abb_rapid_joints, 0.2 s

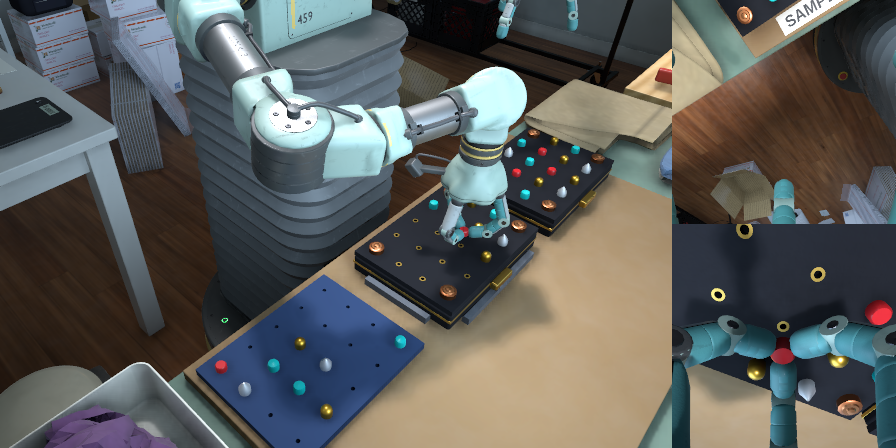R joints 74 22 -84 97 -141 112 127, 488 -65 88, 0 0 -100, -1 100 0, 12, tips 0 -15 132, 12 6 132, -12 7 132. L joints 105 65 -80 131 -116 130 -68, 343 296 304, 0 0 -100, 0 -100 0, 142, tips 0 82 147, 71 -41 147, -71 -41 147. Torso joints 333. Base. Camera 796 -679 661, -53 55 -64, 72 70 1
T_ROB_R: MoveAbsJ [74.3,21.9,-83.9,96.6,-140.9,111.7,126.6], vmax, fine, tool0;
T_ROB_R: g_MoveTo 12.3;
T_ROB_R: Set_thumb [0.0,-14.7,131.8];
T_ROB_R: Set_index [11.9,6.5,132.0];
T_ROB_R: Set_middle [-12.4,6.7,132.0];
T_ROB_L: MoveAbsJ [104.7,64.9,-80.0,130.7,-116.4,129.6,-68.0], vmax, fine, tool0;
T_ROB_L: g_MoveTo 142.1;
T_ROB_L: Set_thumb [0.0,82.0,146.6];
T_ROB_L: Set_index [71.1,-41.1,146.5];
T_ROB_L: Set_middle [-71.1,-41.0,146.5];
Set_torso [333.1];
Set_base [0.0,0.0,0.0];

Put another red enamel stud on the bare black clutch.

T_ROB_R: MoveAbsJ [72.4,21.8,-84.3,95.7,-141.9,110.0,126.8], vmax, fine, tool0;
T_ROB_R: g_MoveTo 0.0;
T_ROB_R: Set_thumb [0.0,-10.8,129.8];
T_ROB_R: Set_index [6.3,3.2,128.5];
T_ROB_R: Set_middle [-5.8,3.2,127.7];
Set_base [0.0,0.1,0.0];
